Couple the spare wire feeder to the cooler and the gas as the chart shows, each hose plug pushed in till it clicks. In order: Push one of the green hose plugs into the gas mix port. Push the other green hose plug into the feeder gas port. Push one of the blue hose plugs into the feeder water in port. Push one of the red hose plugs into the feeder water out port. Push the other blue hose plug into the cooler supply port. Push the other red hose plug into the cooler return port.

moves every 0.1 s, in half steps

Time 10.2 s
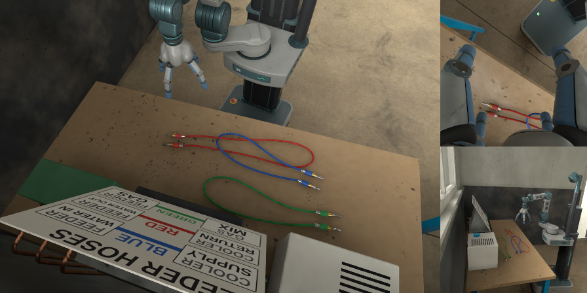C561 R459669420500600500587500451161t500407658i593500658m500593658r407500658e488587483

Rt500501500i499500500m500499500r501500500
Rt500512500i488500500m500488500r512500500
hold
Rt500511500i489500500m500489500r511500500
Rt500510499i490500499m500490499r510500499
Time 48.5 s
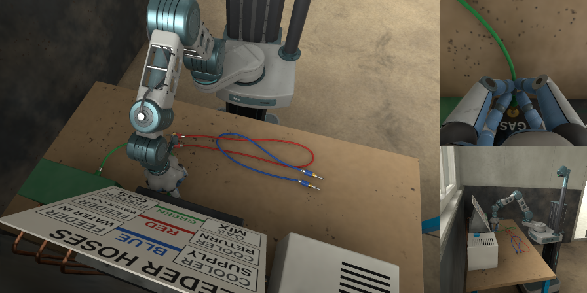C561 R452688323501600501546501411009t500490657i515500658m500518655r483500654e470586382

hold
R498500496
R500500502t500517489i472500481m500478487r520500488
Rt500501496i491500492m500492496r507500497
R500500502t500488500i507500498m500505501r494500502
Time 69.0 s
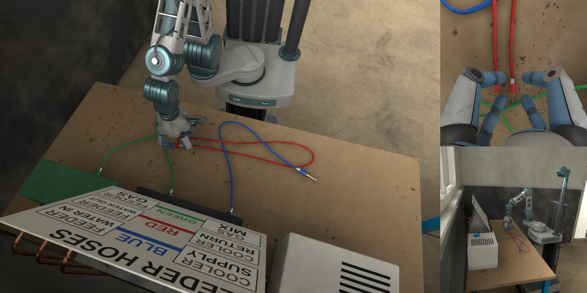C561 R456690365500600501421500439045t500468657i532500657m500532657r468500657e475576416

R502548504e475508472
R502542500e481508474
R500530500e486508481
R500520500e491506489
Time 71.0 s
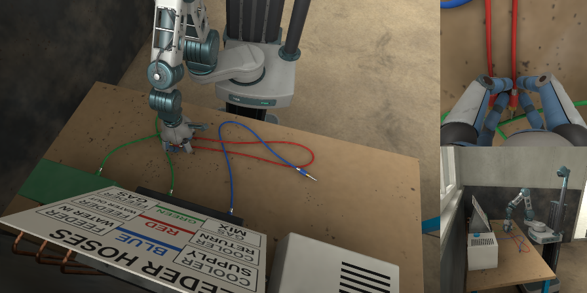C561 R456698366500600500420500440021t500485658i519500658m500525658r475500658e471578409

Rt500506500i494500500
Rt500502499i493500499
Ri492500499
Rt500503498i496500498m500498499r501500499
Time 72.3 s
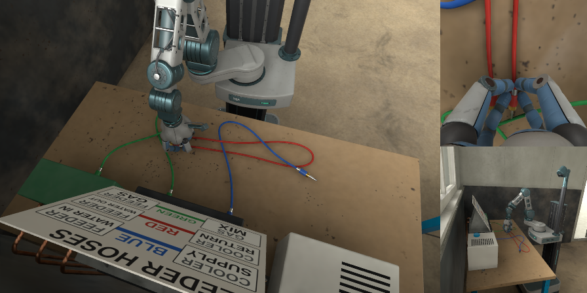C561 R456698365500600500421500439014t500489658i515500658m500522657r481500655e471578410

R510452481500480500500
R515440472500474500500
R520442462500464500500
R523454453500454500500
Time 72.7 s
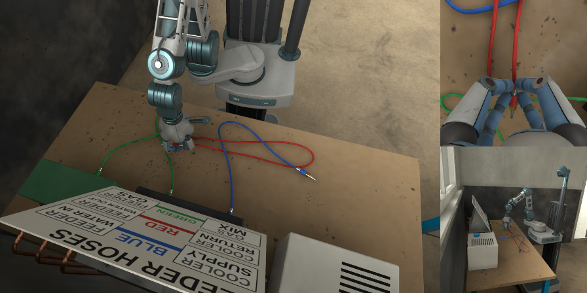C561 R459686360500600500434500425014t500489658i515500658m500522657r481500655e474576414

R527468447500446500500
R528480445500444500500
R528490443500444500500
R528494443500442500500
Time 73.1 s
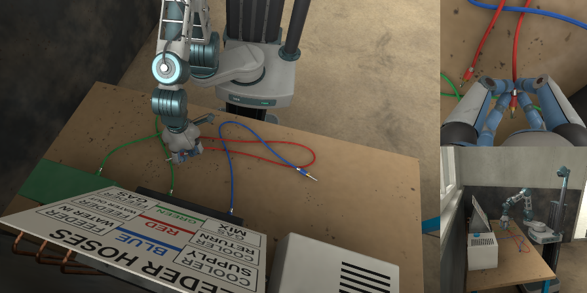C561 R464682349500600500468500405014t500489658i515500658m500522657r481500655e475577408

R530498443500442500500
R530500445500444500500
R528504443500444500500
R528506445500444500500
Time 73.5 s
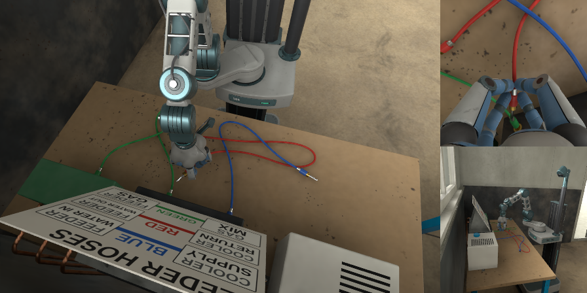C561 R471681336500600500510500400014t500489658i514500657m500522657r481500655e477579398

R527510447500446500500
R525514451498450500500
R520522460498460500500
R517524468500468500500
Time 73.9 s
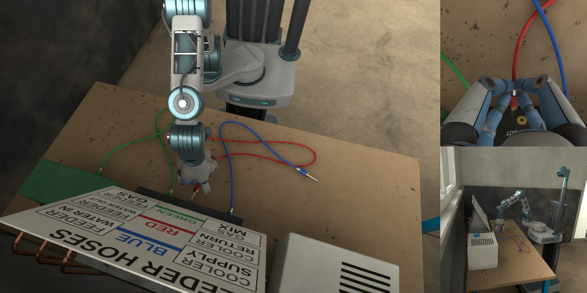C561 R476685326500600500544500410014t500488658i514500657m500521657r481500655e479582388

R512522477500476500500
R508516483498484500500
R503508494498492500500
hold
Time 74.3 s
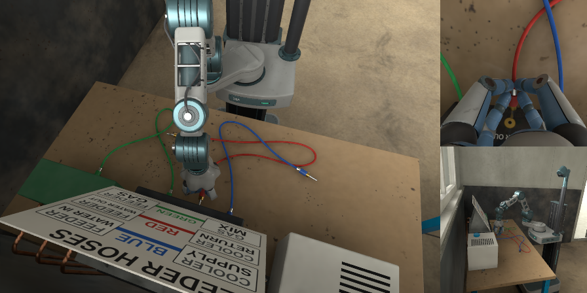C561 R478688323500600500556500417014t500488658i514500657m500521657r481500655e480584383

hold
hold
R500500500
hold
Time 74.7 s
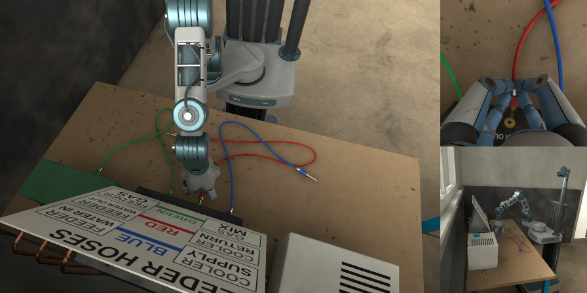C561 R478688322500600500556500417014t500488658i514500657m500521657r481500655e480584383

hold
hold
R500500498500502500500
R497500494500506500500
R497500490500508500500
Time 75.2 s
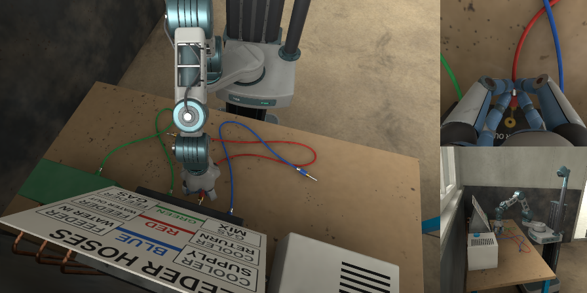C561 R477688322500600500554500416014t500488658i514500657m500521657r481500655e480584383

R497498490500508500500
R497498490
R497500490
R499500490
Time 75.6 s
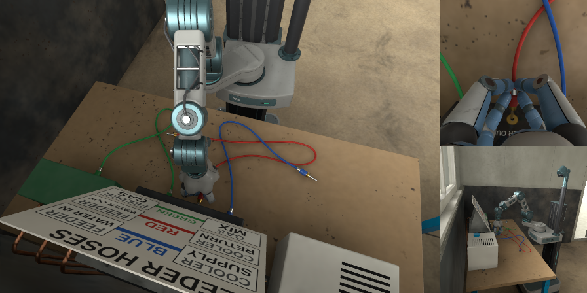C561 R477688320500600500551500414014t500488658i514500657m500521657r481500655e480585381

R499500490
R497500492500502500500
R497500494
R497500494500504500500
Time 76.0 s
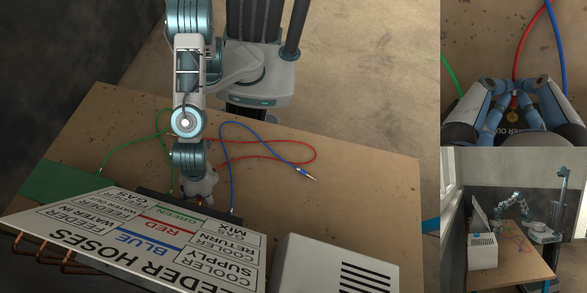C561 R476688318500600500551500414014t500488658i514500657m500521657r481500655e480586380

R497500492500506500500
R497500492500506500500
R497500492500506500500
R497500490500506500500
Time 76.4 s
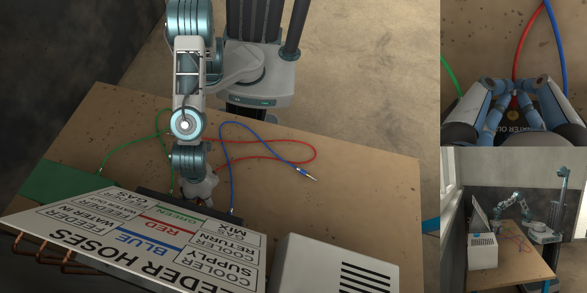C561 R476688317500600500547500412014t500488658i514500657m500521657r481500655e480586379

R495500488
R493500487
R493500487
R493500489
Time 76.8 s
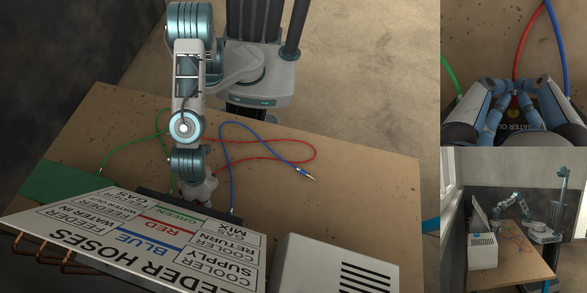C561 R476688315500600500546500411014t500488658i514500657m500521656r481500655e480587377

hold
R495500492
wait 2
R498500496t500523485i469500478m500471482r527500483
R500500500t500513491i480500487m500480489r518500490
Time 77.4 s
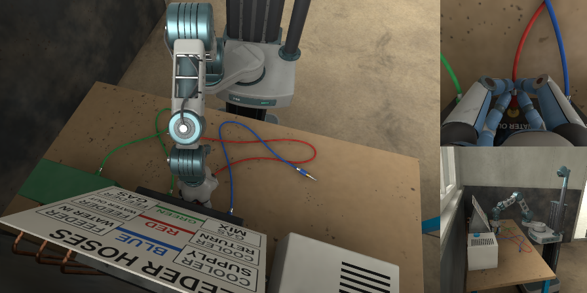C561 R476688315500600500547500411014t500488658i514500657m500521656r481500655e480587377

R500500502t500496497i500500496m500495497r503500498
Rt500488500i511500500m500504501r494500502
Rt500486500i512500501m500504501r494500502
R500502504t500488500i511500501m500504501r494500502
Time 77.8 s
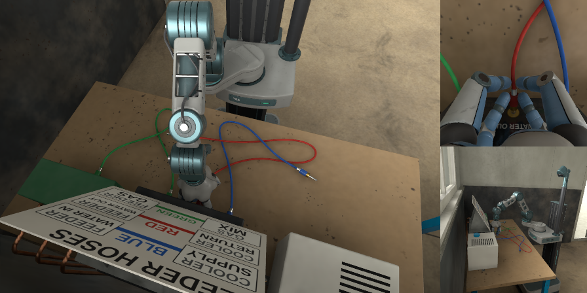C561 R476688315500600500546500411027t500478657i521500657m500524657r477500656e480587377

R503504508496500500500t500495500i505500501m500503501r495500502
R506506515490502503500t500504500i496500500m500501500r503500500
R508506519486502505500t500510501i490500500r505500500
R508506521485502506500t500510500i493500500
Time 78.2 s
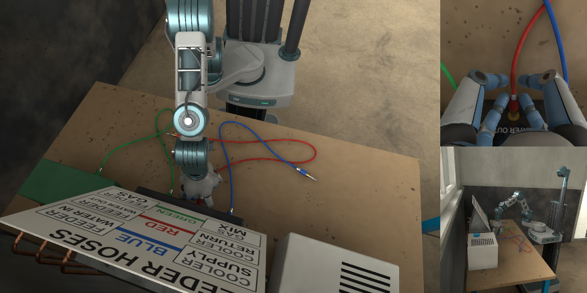C561 R477689318498600494545495411030t500477657i523500657m500526658r476500658e480585382

R506506517488500503500t500505500i495500500r505500500
R503504512492500503500t500503500i497500500r505500500
R503502506t500502499i497500499m500496499r503500499
R502500500498500500500t500509495i487500493m500486494r513500493e497504506
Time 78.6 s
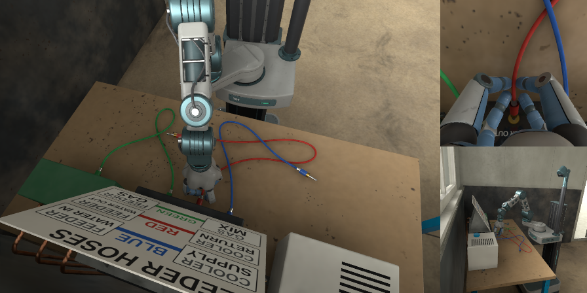C561 R477690320495599487545491411023t500483657i517500657m500526657r482500657e481583386

R499500492t500501500i499500500m500495500r502500500
R495498486t500498501m500498501
R494498481i503500501m500500502r496500502
R494498477m500499502
